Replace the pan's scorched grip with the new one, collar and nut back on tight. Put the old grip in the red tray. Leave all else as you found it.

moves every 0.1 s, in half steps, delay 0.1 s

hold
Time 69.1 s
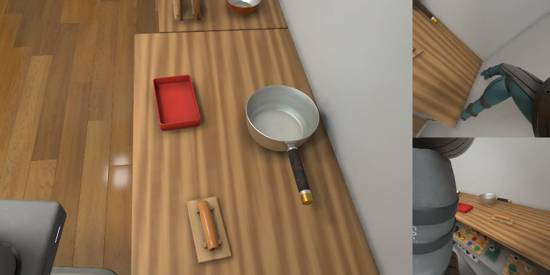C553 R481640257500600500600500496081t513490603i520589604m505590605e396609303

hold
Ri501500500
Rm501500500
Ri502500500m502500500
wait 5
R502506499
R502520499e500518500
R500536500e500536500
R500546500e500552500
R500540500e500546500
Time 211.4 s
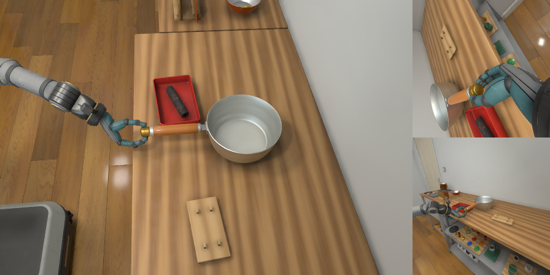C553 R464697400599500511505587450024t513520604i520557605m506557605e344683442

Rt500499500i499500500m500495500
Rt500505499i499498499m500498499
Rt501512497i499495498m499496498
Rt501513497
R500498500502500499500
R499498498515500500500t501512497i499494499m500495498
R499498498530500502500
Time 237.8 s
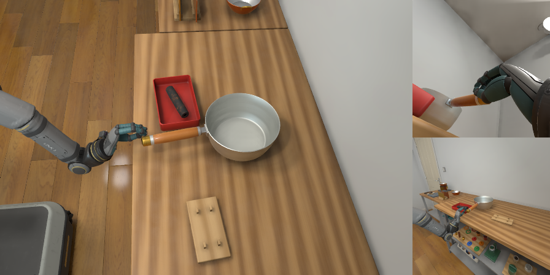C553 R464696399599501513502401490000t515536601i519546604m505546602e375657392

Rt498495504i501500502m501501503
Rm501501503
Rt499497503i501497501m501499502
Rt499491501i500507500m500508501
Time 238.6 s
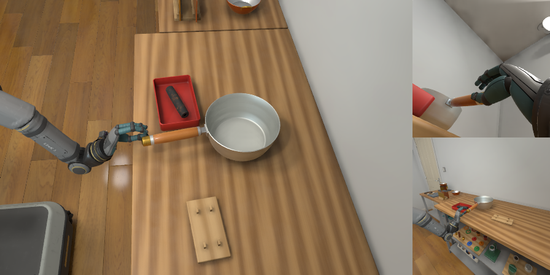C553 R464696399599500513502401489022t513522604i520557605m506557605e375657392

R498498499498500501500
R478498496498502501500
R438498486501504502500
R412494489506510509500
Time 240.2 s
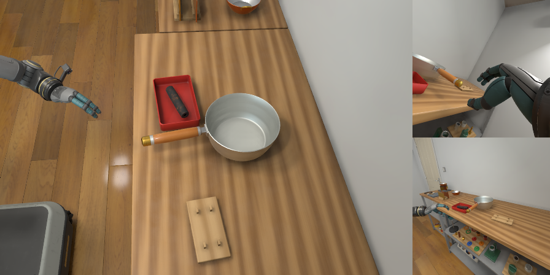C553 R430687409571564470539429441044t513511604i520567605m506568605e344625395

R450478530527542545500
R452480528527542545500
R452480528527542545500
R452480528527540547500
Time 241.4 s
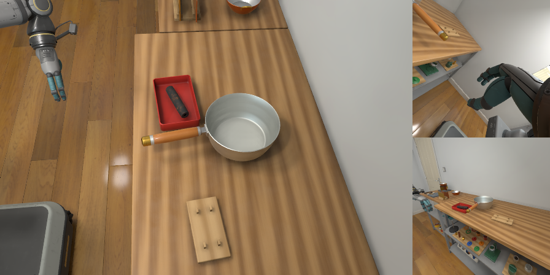C553 R409680421506597477524476406044t513511604i520567605m506568605e346626398

B509497500
B519493500
B530489500
B540485500
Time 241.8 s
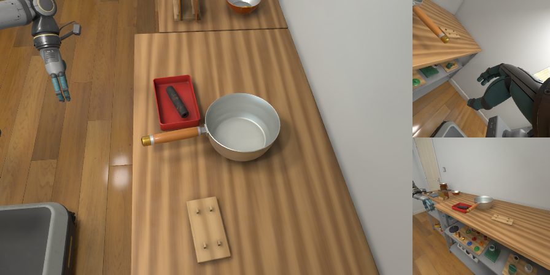C553 R414680420506597477524476406044t513511604i520567605m506568605e350626397

B549481500
B556479500
B561477500
B564476500
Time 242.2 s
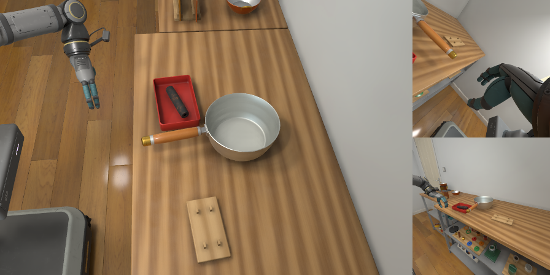C553 R435680414506597477524476406044t513511604i520567605m506568605e369626391

B566475500
B567475500
B565475500
B560477500
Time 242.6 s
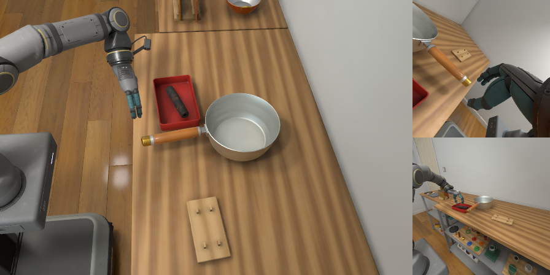C553 R463680406506597477524476406044t513511604i520567605m506568605e397626384

B554479499
B547482499
B539485500
B529489500
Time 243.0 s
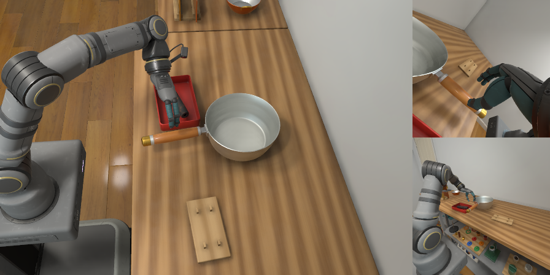C553 R485681400506597477524476406044t513511604i520567605m506568605e420626378

B518494500
hold
hold
hold
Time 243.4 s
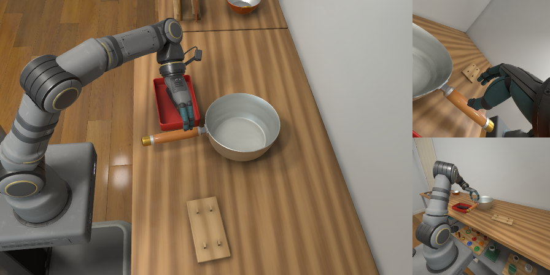C553 R492681399506597477524476406044t513511604i520567605m506568605e429626375

hold
hold
R498522499
R494544500
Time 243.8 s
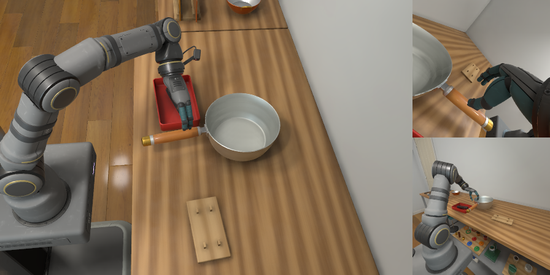C553 R491680399506597477524476406044t513511604i520567605m506568605e429626376

R494562500
R496564499
R498556499
R499546498
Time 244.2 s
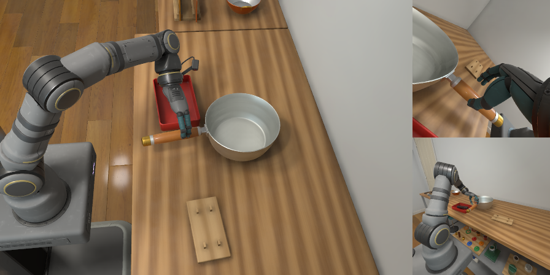C553 R490691399506597477524476406044t513511604i520567605m506568605e430628376

R499526498
hold
hold
hold
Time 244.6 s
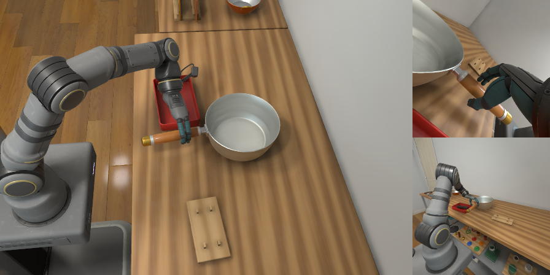C553 R490696399506597477524476406044t513511604i520567605m506568605e432629377

Rt500503500i500497500m500497500
Rt500506500i500495500m500495500
Ri500495500m500495500
Rt500505500i500495500m500495500
Rt500504500i500494500m500495500
Rt500504500i500494500m500495500
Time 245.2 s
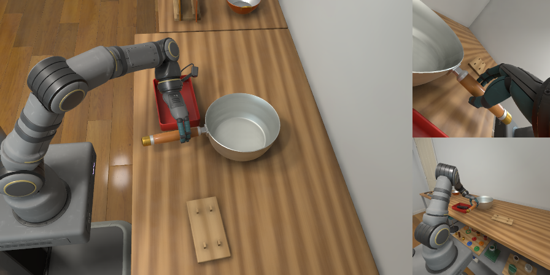C553 R490695399506597477524476406033t513517604i520562606m506563605e432629377

Rt500504500i500494500m500494500
Rt500504500i500499500m500494500
Rt500499500m500494500
Rt500505499i499496499m500498499
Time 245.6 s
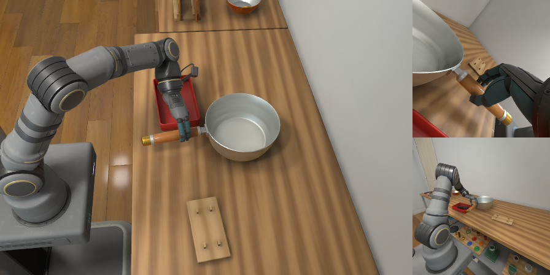C553 R490695399506597477524476406025t513520605i520557606m506557606e432629377

Rt501514496i499492498m499495497
Rt502522493i499489497m499492496
R505500497t502523493i499489497m499491496
R529500492500492500500m500490496
R557500487500482500500i498488496
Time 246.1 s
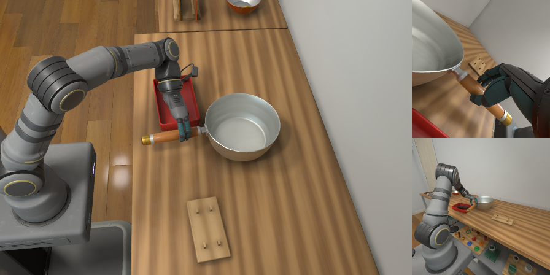C553 R490695399506597477524476406022t513521604i520556605m505556605e432629377

R578500483500474500500
R584500481502470499500
R585500483502468499500
R585500485502466499500
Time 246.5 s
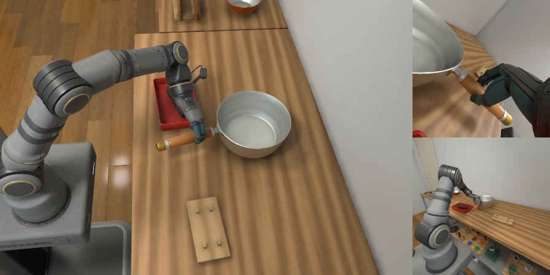C553 R502696397509597477536476410022t513521604i520555605m506555605e435630376

R586500487500464500500
R584500488500462500500
R584500490500460500500
R584500490502460499500
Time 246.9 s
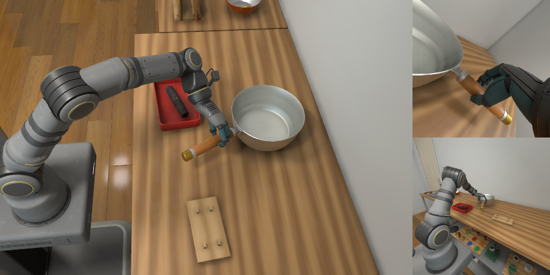C553 R516696394513597480554476420022t512521604i519555605m506555605e438632374

R582500490502458499500
R579500487502456499500
R573498486499456498500
R571500485499456498500
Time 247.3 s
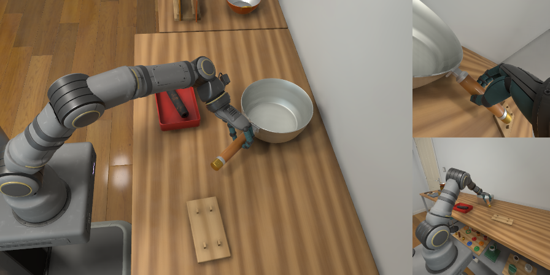C553 R531696393517597484573477436022t512521604i519555605m506555605e441634371

R566500482499456498500
R565500478502456499500
R560500476502456501500t504522493
R559500472502456501500i499490498
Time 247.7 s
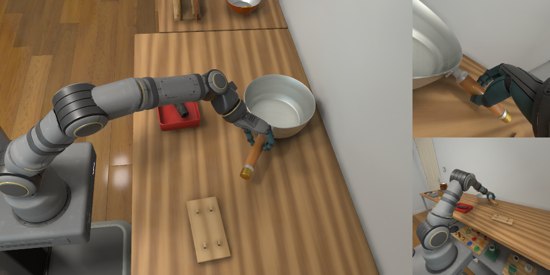C553 R543696390521597489587476458022t512521604i520555605m506555605e443635366

R558500468500456500500
R558500462499456498500
R559500457500456500500
R559498451502458499500
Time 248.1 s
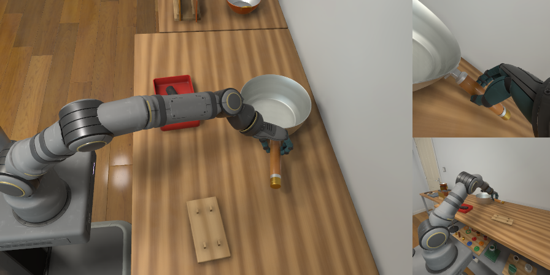C553 R553696386523597495596477483022t511521604i520554606m506556605e447639359

R557498451502462499500t506523492
R550498455502468499500
R533500468500480500500
hold
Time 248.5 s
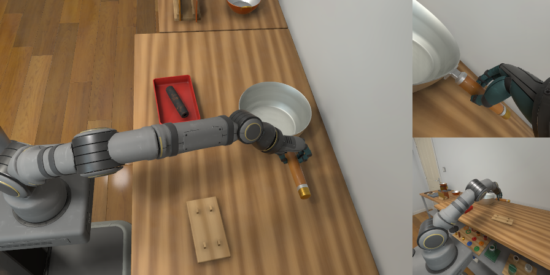C553 R563695379524597502597476507022t511521604i520555606m506556605e453648349

R503500495500498500500
hold
hold
hold
Rt506522493i498489496
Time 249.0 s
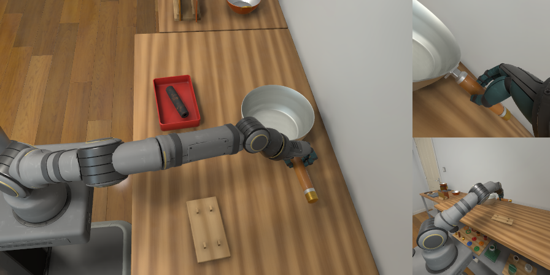C553 R565696377524597503597476511022t512521604i520555606m506556605e454651348

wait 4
R500500500
hold
hold
Rt503512497i499495498m499495498
R500500500500502500500t500499500i500499500m500499500
Ri500501500m500501500
R500500500500500500500t500499500i500502500m500502500
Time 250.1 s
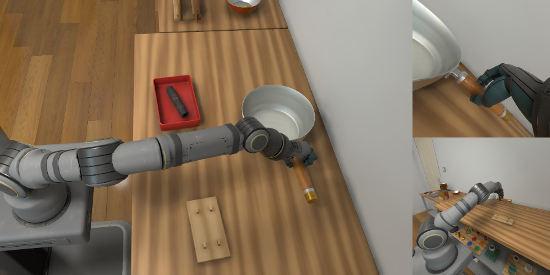C553 R565696377524597503597476511023t512520604i520555605m506556605e454651348

R500498500t501499500i500502500m500503500
R500488500t501498500i500503500m500503500
R499454498t501492500i500509500m500508500
R493416498t500491500i500510500m500509500
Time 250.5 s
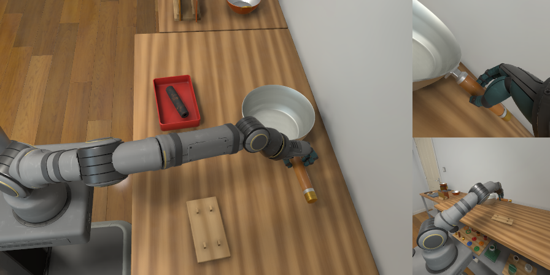C553 R565695377524597503597476511028t512518605i520558605m506559605e454651348

R474392497t500493500m499507500
R455386496t500498500
R438390494
R434398493t500501500
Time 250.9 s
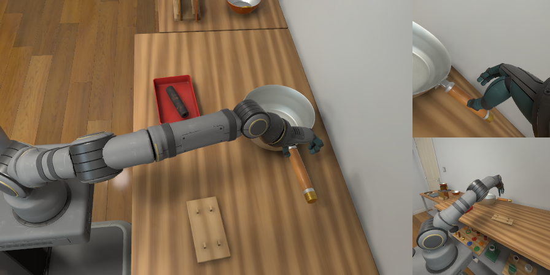C553 R562679376524597503597476510045t512510605i520567605m505568605e451646347

R451430495t500501500
hold
R494492500
hold
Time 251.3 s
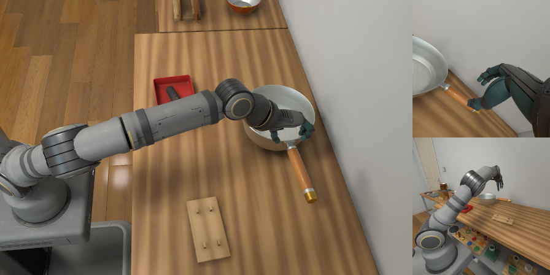C553 R553666375524597503596476511044t513511605i520567605m505568605e443637345

hold
hold
hold
hold
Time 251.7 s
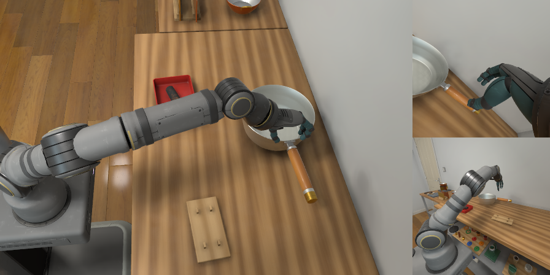C553 R553666376524597503597476511044t513511605i520567605m505568605e443637345

hold
hold
hold
hold
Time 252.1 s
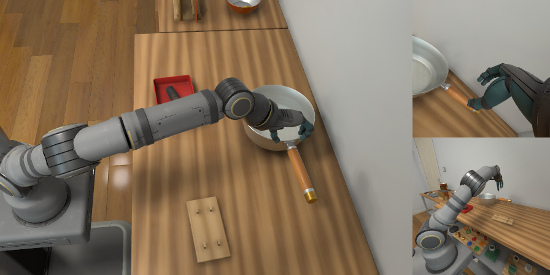C553 R553666375524597503597476511044t513511605i520567605m505568605e443637345

done
